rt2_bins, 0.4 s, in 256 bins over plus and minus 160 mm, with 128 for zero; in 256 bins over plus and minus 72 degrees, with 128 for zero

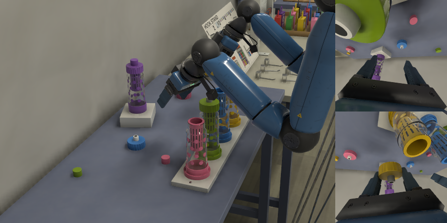R 499 -171 202, 50 27 -82, -48 87 0, 57. L 533 71 189, 56 -26 -79, 42 91 0, 75. Base. Camera 2 1284 793, 37 -82 -44, -92 -39 -4

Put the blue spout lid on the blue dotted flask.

0 74 145 147 128 128 143 128 165 128 103 129 130 99 52 128 128 128
